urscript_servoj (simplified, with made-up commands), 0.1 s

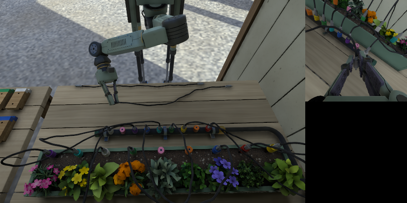R joints -19 115 97 124 -58 -102 33, 715 -206 121, 81 26 -52, 48 -80 35, 14. Torso joints 594. Base. Camera 1123 -18 716, -56 -1 -83, 1 100 -2
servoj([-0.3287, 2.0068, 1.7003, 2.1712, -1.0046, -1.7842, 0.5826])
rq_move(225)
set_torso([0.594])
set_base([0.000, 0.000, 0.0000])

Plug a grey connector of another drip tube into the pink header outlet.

servoj([-0.3595, 1.9940, 1.8040, 2.1867, -0.7494, -1.7772, 0.7287])
rq_move(254)
set_torso([0.593])
set_base([0.000, 0.000, 0.0004])
